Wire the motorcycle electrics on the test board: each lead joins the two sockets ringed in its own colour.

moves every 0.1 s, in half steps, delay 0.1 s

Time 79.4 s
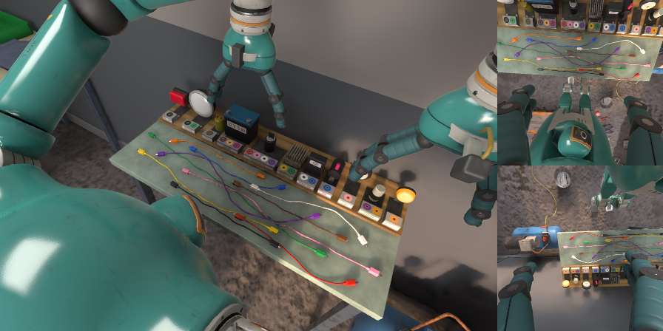C550 R559570300501600500413501550126t500425646i512574647m488574647e557530228 L502579354499600501587501451126t500575645i512426647m488426647e437546377

hold
R500500500
R504504501
R511510503501500499500
R521518504503500497500
R527524504503500494500
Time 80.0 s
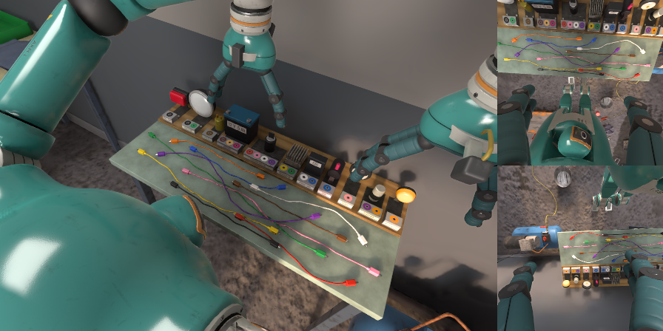C550 R560571301501600501413501550126t500425646i512574647m488574647e558530228 L502579354499600501587501451126t500575645i512426647m488426647e437546377

R534532505504498493500
R541540507504498493500
R548546508506496491500
R552554509507494490500e520526491
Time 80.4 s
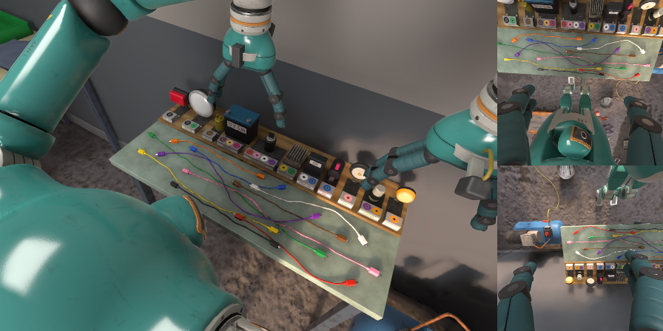C550 R567577302506600503413503549126t500425646i512574647m488574647e562534227 L502579354499600501587501451126t500575645i512426647m488426647e437546377

R554560511507494490500
R554566511507492487500
R555572512507488484500
R555580512507484484500
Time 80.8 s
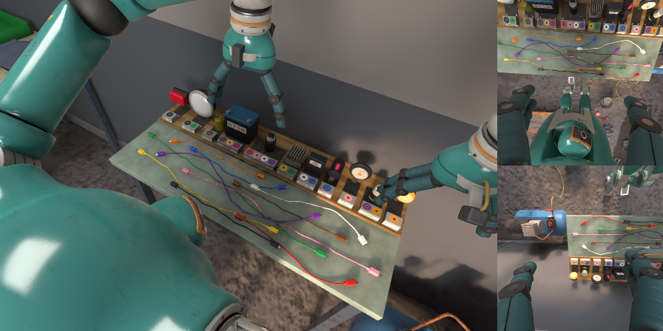C550 R579590304513599509411508545126t500425646i512574647m488574647e567541225 L502579354499600501587501451126t500575645i512426647m488426647e438546377

R550584515510482484500e530552487
R543586519511478483500e528554485
R536588524512474481500e528560488
R527586529515470481500e527564490
